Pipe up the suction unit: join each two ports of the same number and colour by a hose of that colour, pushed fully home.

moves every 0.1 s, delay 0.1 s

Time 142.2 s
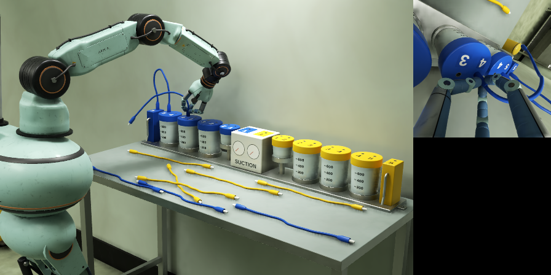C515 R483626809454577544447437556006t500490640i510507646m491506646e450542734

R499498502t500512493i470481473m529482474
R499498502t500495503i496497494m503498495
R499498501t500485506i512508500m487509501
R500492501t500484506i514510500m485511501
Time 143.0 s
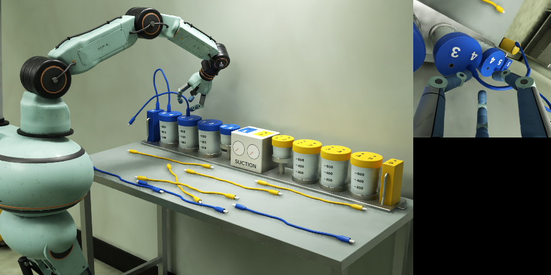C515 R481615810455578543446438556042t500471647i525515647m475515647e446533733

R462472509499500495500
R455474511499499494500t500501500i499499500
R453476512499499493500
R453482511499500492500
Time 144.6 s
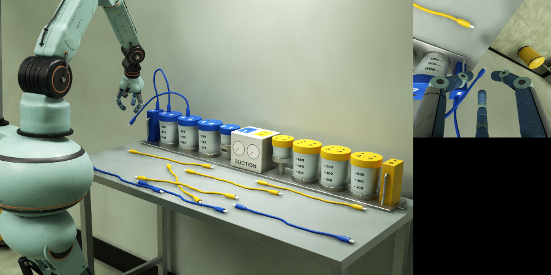C515 R426624812489591540426466558039t500473647i523514647m476514647e408502734

hold
hold
R500506507499500501500
R500513514499500502500
R499518519498500502500
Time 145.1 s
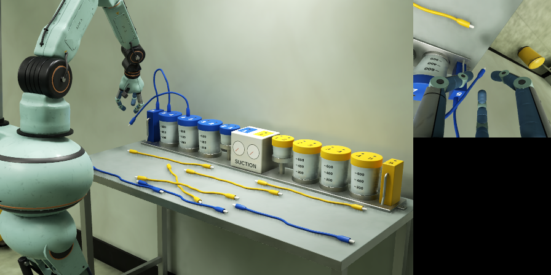C515 R426625814488591539427465559039t500473647i523514647m476514647e409505737

R499521521497501503500
R500524521
R502524519499500501500
R502520514
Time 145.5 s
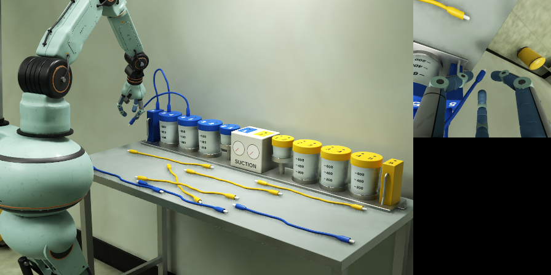C515 R425635823485592536428465560039t500473647i523514647m476514647e412515746

R502514509
R501507505
hold
R500501500
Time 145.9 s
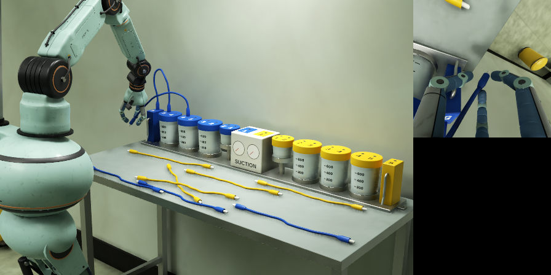C515 R426640827485592536428465560039t500473647i523514647m476514647e413519749

hold
R500500500
hold
R500500500500501501500t500506500i494497500m505497500
R500500500499502501500t500513500i489493500m510494500
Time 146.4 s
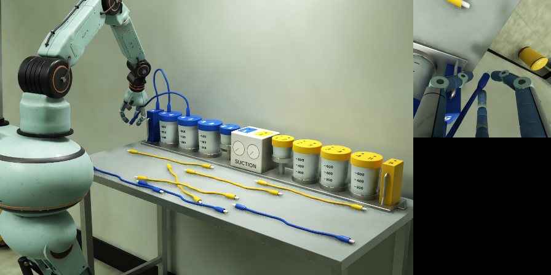C515 R426640827485592536428465560039t500473647i523514647m476514647e413519749

R500501501499503501500t500513500i489493500m510494500
Rt500511500m511494500
Ri494497500m505497500
Rt500501499i498499499m501499499
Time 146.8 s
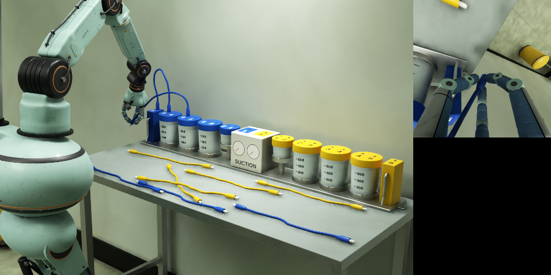C515 R426640827485592536431465563014t500486647i513507647m486508647e413519749

R500500500500499502500t500514491i481489487m518489488
R501500500498497507500t500525483i469482474m531482475
R502500500497496510500t500528482i467481471m533481472
R502501500498497507500t500528481i466481470m535480469
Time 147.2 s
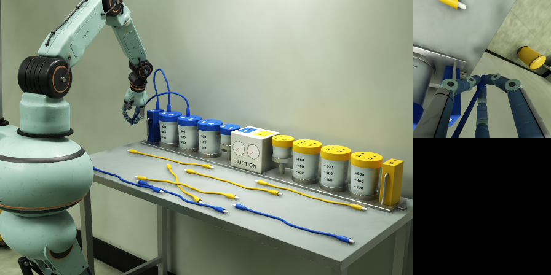C515 R426640827478592533431461561009t500489645i510505646m488507646e416522750

Rt500525484i469483474m532481473
hold
Rt500524484
R500500500
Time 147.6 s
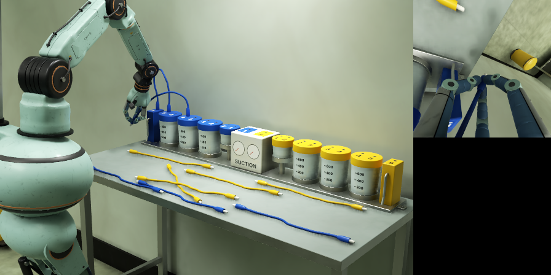C515 R426640827474591532432459560008t500490645i510505646m488508646e416523750

hold
hold
R502490492498502497500
R505478483496503493500
R507468477495504490500t500526482i467482471m533479470
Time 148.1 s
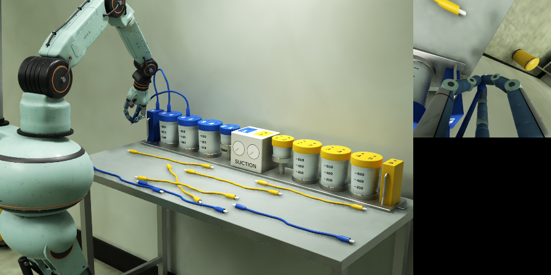C515 R427636823479593530431464563008t500490645i510505646m488508646e414517747

R510464474493505489500
R517465476492506488500t500529479i464481466m537477465
R526469481492506487500t500532476i461479460m539476459
R535475487492506487500t500533474i460478457m541475456
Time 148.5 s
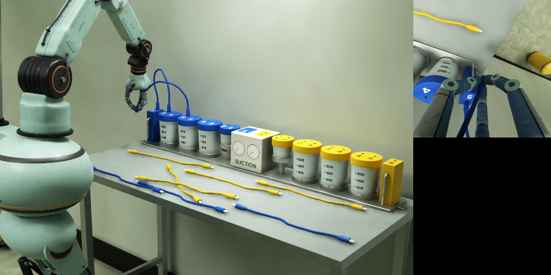C515 R435622813498598521432483572008t500490645i510505645m488508646e409505738

R542481493491506487500
R546487499491506487500i461479458
R546492505492506487500
R544499515494505489500
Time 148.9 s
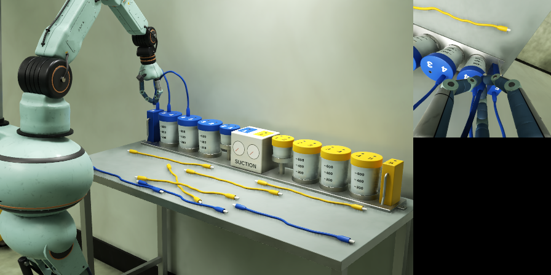C515 R454615811517598509438504578008t500490645i509505645m488508646e412508739

R538506522495504491500
R529508522497503494500i460478457m541474455
R520507517498502496500
R510504509499501497500t500531477i462479460m540475458
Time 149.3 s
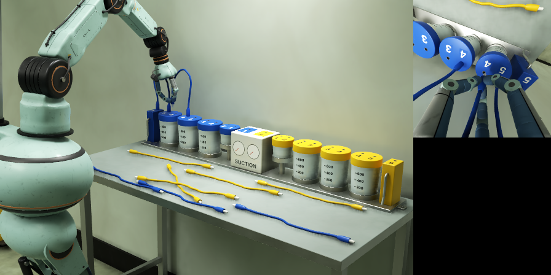C515 R468618819526597502442514581007t500490645i509505645m487508646e416520748

R503502504t500526482i466482469m535477467
Rt500523485i469484474m532479471
hold
Rm533479471
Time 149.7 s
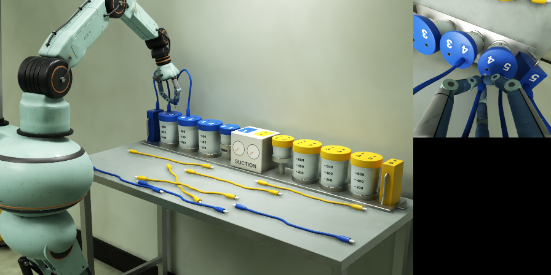C515 R469618820527596502443515581008t500490645i509505645m487507646e417521749

hold
hold
R500503498501500501500
R499505496502500502500
R499506496502500502500
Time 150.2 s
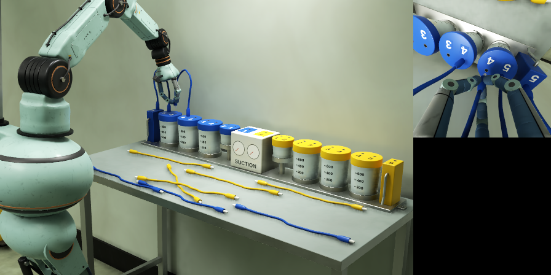C515 R469619820526596503443513581008t500490645i509505645m487507646e417520748

R498507497501500502500
R500507500
R502507502
R504507503
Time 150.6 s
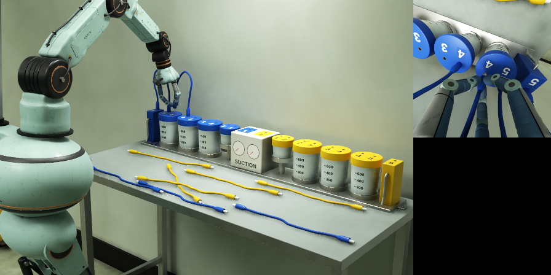C515 R468622819524597504442511581008t500490645i509505645m487507646e418521748

R504506504
R503505503
R502505503t499523485i469485474
hold
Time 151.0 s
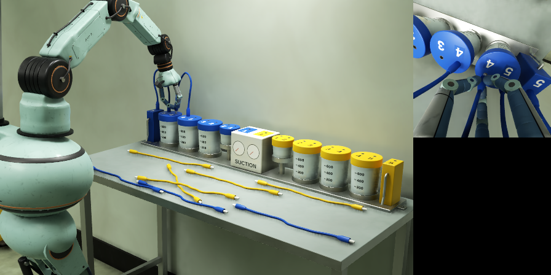C515 R470624821524597504442511581008t500490645i510505645m487507646e419524750

Rt499525484i467484472m534478468
Rt499528480i463482466m538476462
Rt499531476i461480460m540475456
Rt499533475i460479458m541474454
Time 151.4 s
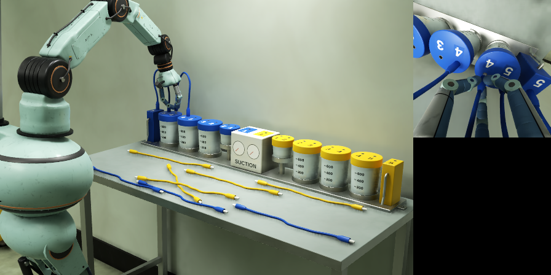C515 R469625821524597504442511581008t500490645i509506645m487507646e419524750

R501503500t499532475
R500504500t499532475m541474453
R500505499t499532475
R500505499
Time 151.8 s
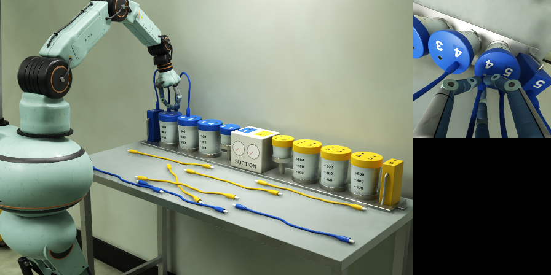C515 R469625821524597504442511581007t500490645i509506645m487507646e419524750

hold
hold
Rt500534473i461476455m542476456
R501506500
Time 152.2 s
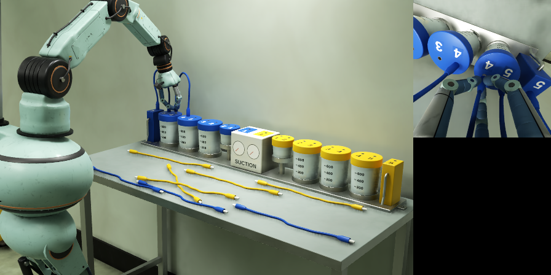C515 R469625821525597504442511581007t500490644i509506645m487507646e418524750

R501509500
R501511500
R501512500
R502513500
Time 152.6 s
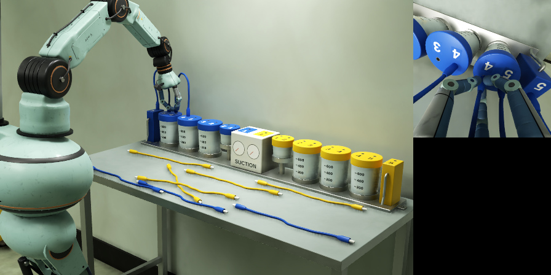C515 R469627821525597505443511581007t500490644i509506645m487507646e419525750

R502514500
R502516500
R502514500
R502515500
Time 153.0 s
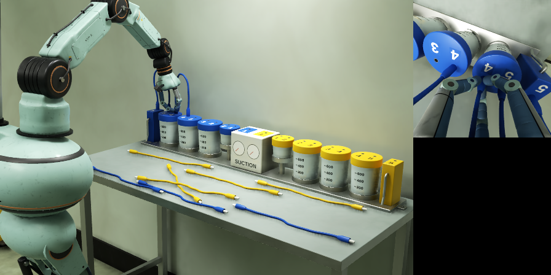C515 R469628820525597505442511581007t500490644i509506645m487507645e419525751

R501516500
R501517500
R502517500
R502517500
hold
R502517500
hold
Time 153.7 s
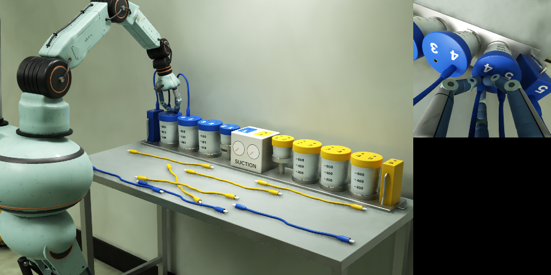C515 R469628820525597505442510581007t500490644i508505644m486506645e419525750

R502516500t500527481i468481470m536481470
R502508500t500510495i487492493m514492493
R502500500t500499500i501500500m500500501
R502499500t500497500i503501500m498501500
R501499500t500495500i504502500m496502500
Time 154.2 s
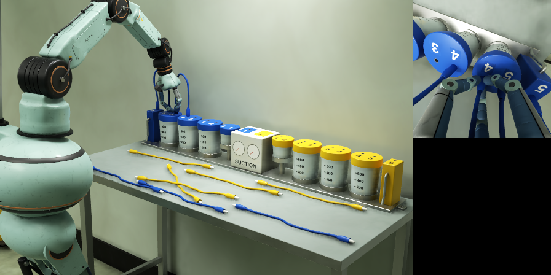C515 R469628820524597504442511581012t500488645i511507646m485508647e419525750

R500495500500502500500t500481500i516509500m486508499
R499491500500505500500t500479501i521512500m484510500
R497485500500509500500t500485501i516508501m489507500
R496479500500512500500t500494501i507504501m496503501
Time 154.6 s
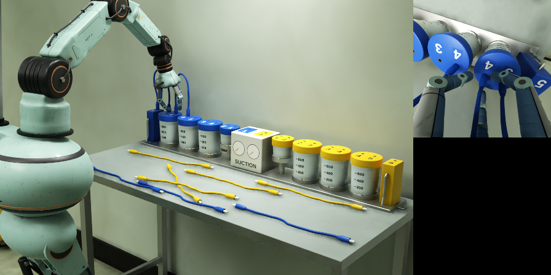C515 R469624820525597502449511585049t500468646i528517646m471516646e418523750

R495469501500514500500i501500501
R494460501499514500500m501500500
R496452500499511500500
R498449500500506500500
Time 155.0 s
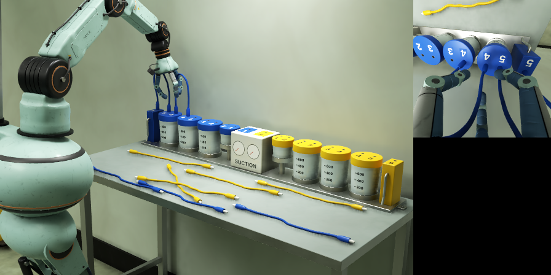C515 R467607820525597497466511593051t500467646i529517647m471516647e415519748

R500448500
R498452497
R489459487
R479469475
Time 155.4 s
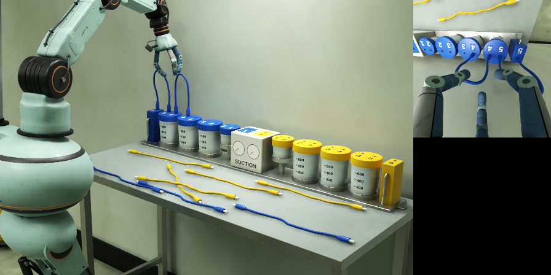C515 R465586818525597498467511594051t500467646i529517647m471516646e412511742

R476484463
R481497456499499501500
R498508454499498502500
R516515456499497502500
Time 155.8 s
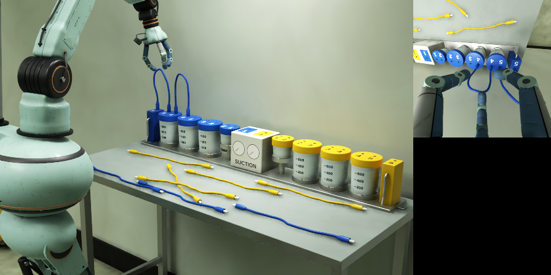C515 R458583801524597498466511593051t500467646i529517647m471516646e406496728

R526518457499497502500
R527518459499496502500
R527518460498496502500
R528518460498496502500
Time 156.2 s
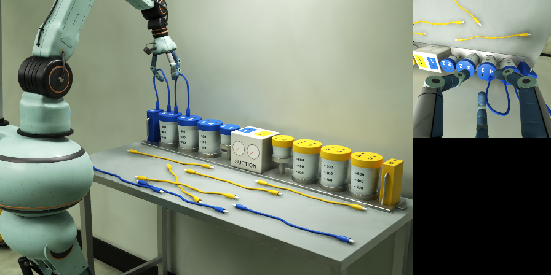C515 R469591782521598498460511591051t500467646i529517647m471516646e410493720

R528518460499497502500
R528518459499497502500
R528518460499496502500
R528518459499496501500
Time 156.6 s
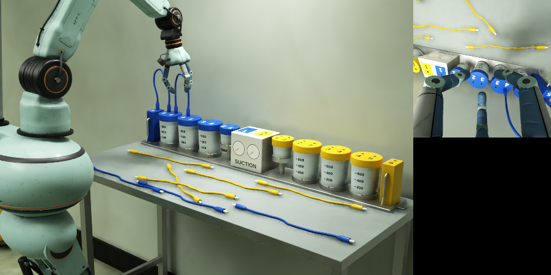C515 R482599764518598498455510589051t500467646i529517647m471516646e416493714

R528518459499496501500
R528518460499496502500
R528518460499497502500
R529518459499497501500
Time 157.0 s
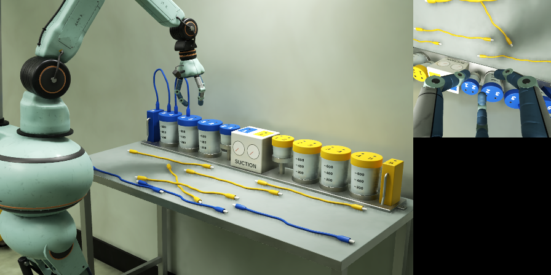C515 R494607746515599498449510586051t500467646i529517647m471516646e424495710

R528518459499496501500
R527518460499496502500
R528518460499496502500
R529518460499496501500
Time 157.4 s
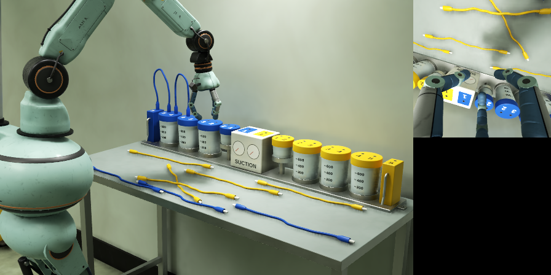C515 R506615728512599498444509582051t500467646i529517647m471516646e434500704

R528518460499497501500
R528518459499497501500
R528518460499496501500
R528518460499496501500
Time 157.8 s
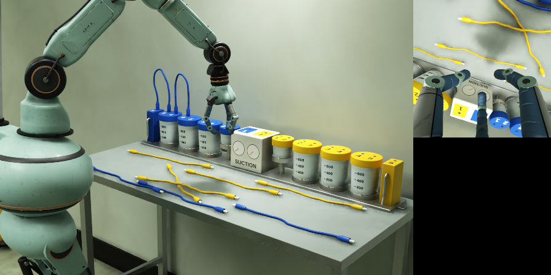C515 R518623710510599498439508579051t500467646i529517647m471516646e444507698

R528518460499497502500
R528518460499497502500
R529518459499496501500
R528518460500496501500
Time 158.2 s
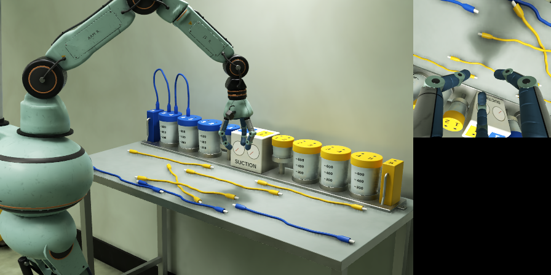C515 R530631693507600497435507575051t500467646i529517647m471516646e455517690

R528518459500496501500
R528518460499496501500
R529518460499497501500
R527517462499497501500
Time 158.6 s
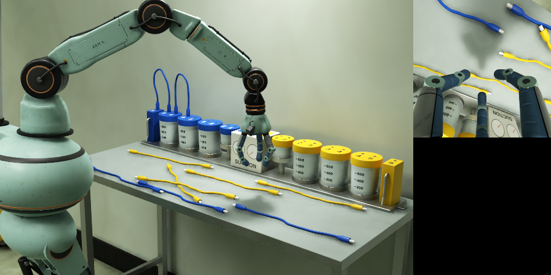C515 R543638675505600497430505572051t500467646i529517647m471516646e464532680

R516511476
R505504492499499500500
hold
hold
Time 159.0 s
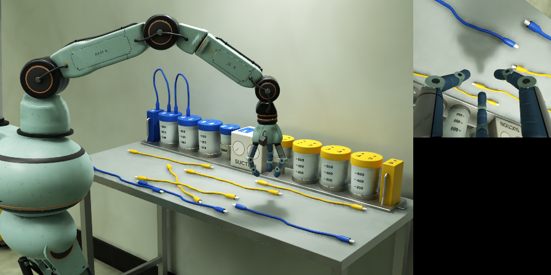C515 R547641668504600497429505570051t500467646i529517647m471516646e467539677

R511511484501499500500
R522521468501497500500
R522521467
R516512477500498500500
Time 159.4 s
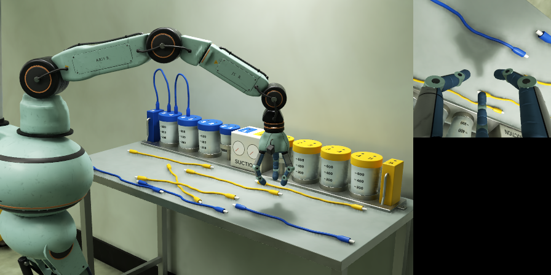C515 R553648658504600498427504568051t500467646i529517647m471516646e471552671

R508504489
hold
hold
hold
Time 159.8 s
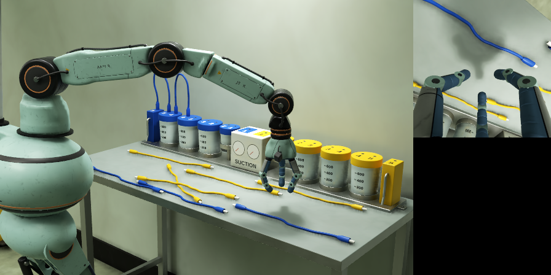C515 R555649655504600498426504567051t500467646i529517647m471516646e472557669

B500499500
B499495500
B497490500
B496485500
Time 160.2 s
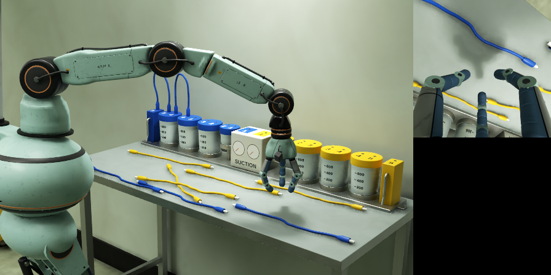C515 R556649654504600497426505567051t500467646i529517647m471516646e473557667

B495481499
B494477499
B492473499
B491470500
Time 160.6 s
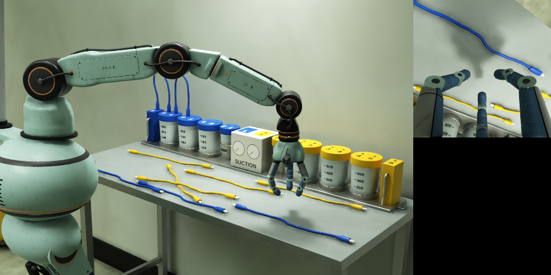C515 R562649645504600497426505567051t500467646i529517647m471516646e478557658

R500501499 B491466500
B491465499
B490463499
B490463499
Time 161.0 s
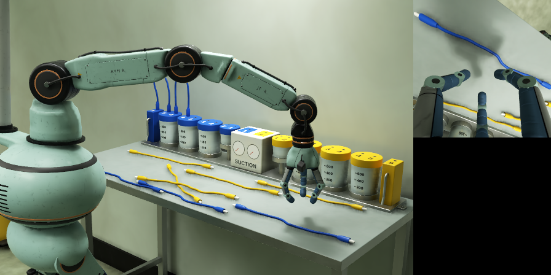C515 R570649631504600497426504567051t500467646i529517647m471516646e487557645

B490463499
B490464499
B491466500
B491468500
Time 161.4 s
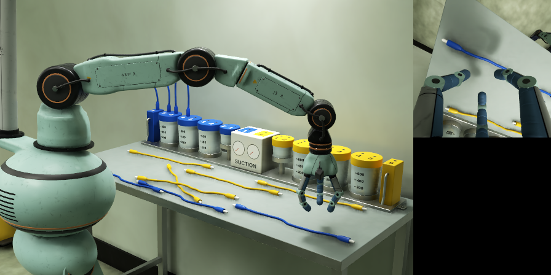C515 R579649617504600498426504568051t500467646i529517647m471516646e496557631

B492470499
B493474499
B494478500
B495483500
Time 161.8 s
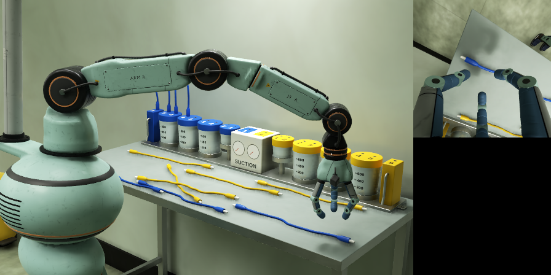C515 R586649606504600498427504568051t500467646i529517647m471516646e502557621

B496487499
B498492499
hold
hold
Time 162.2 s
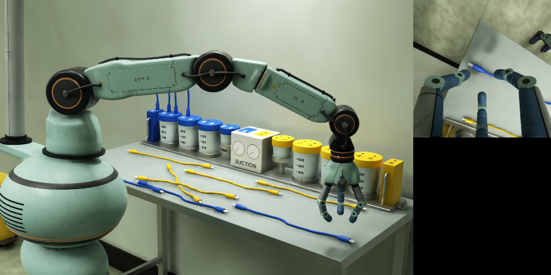C515 R588649603504600498427504568051t500467646i529517647m471516646e504557617

hold
hold
hold
hold
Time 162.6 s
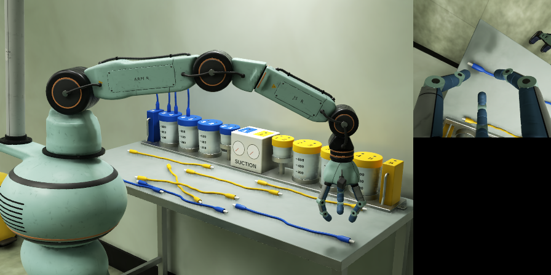C515 R588649603504600497427504568051t500467646i529517647m471516646e504557617

hold
Ri491495500m509495500
Ri487493500m512493500
hold
hold
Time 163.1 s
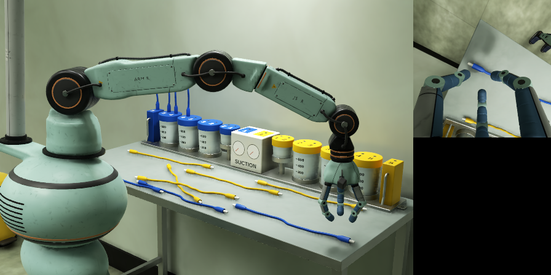C515 R588649603504600497427504568036t500467646i519511647m481511647e504557617

hold
hold
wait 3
R501506500500499500500
R503513500
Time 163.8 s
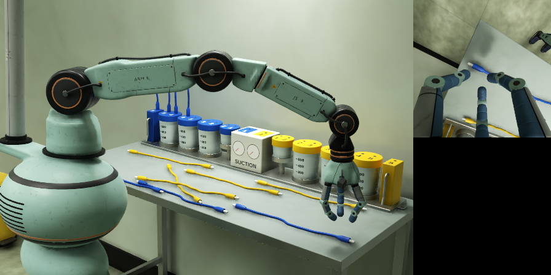C515 R588649603504600497427505568032t500467646i516510647m483510646e504558617

R504519500500498500500
R504522500500497501500
R504523500
R503523499500498500500
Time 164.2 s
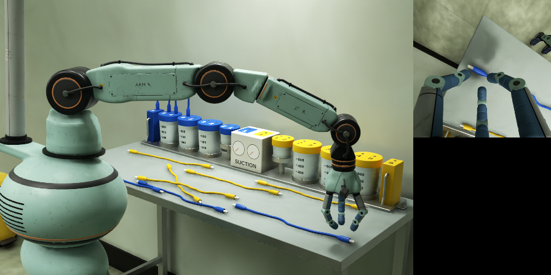C515 R589657603503600498424504565032t500467646i516510647m483510646e505571617

R502517499
R501512500
R500507500
hold
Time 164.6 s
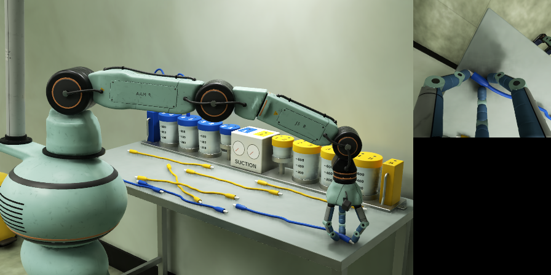C515 R590664603503600498423504564032t500466646i516510647m483510646e505577616

hold
hold
hold
hold
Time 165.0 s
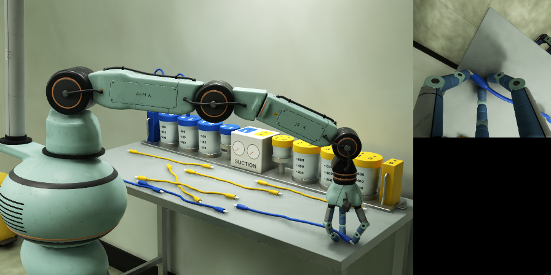C515 R590664603504600497423505564032t500467646i516510647m483510646e505577616

hold
hold
hold
hold
